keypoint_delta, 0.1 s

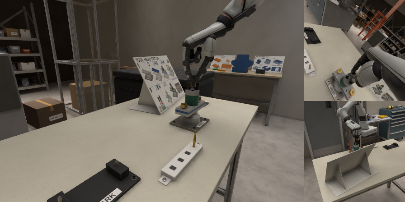R 161 89 616, -6 100 2, -98 -6 20, 0, tips 21 52 176, 23 80 178, 9 64 90, -14 60 80, -31 59 73. Base. Camera 296, 0 30 95, 100 0 0

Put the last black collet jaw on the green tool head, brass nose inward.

R501505501504501500495500502t501514496i502488496m500499500r500500500l501500501 B500500500
